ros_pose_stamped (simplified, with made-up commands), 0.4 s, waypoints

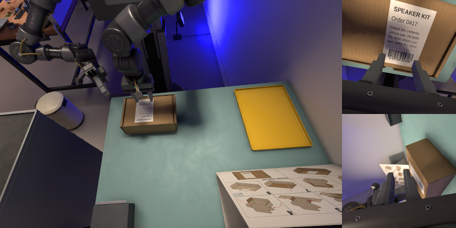R 440 -142 985, 85 50 -18, -21 0 -98, 18. L 470 18 959, 0 0 -100, 0 -100 0, 50. Base. Camera 871 170 1522, -49 -6 -87, 3 100 -9
right_pose: {position: {x: 0.4399, y: -0.1420, z: 0.9846}, orientation: {x: -0.646, y: 0.415, z: -0.287, w: 0.573}}
right_gripper: {position: 0.0179}
left_pose: {position: {x: 0.4705, y: 0.0185, z: 0.9593}, orientation: {x: -1.000, y: 0.000, z: -0.002, w: 0.002}}
left_gripper: {position: 0.0504}
base: {forward: 0.0000, left: 0.0000, turn_left: 0.000}

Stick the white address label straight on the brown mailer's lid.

right_pose: {position: {x: 0.4476, y: -0.1817, z: 0.9952}, orientation: {x: -0.646, y: 0.415, z: -0.287, w: 0.573}}
right_gripper: {position: 0.0795}
left_pose: {position: {x: 0.4781, y: 0.1153, z: 1.0108}, orientation: {x: -1.000, y: 0.001, z: 0.000, w: -0.002}}
left_gripper: {position: 0.1077}
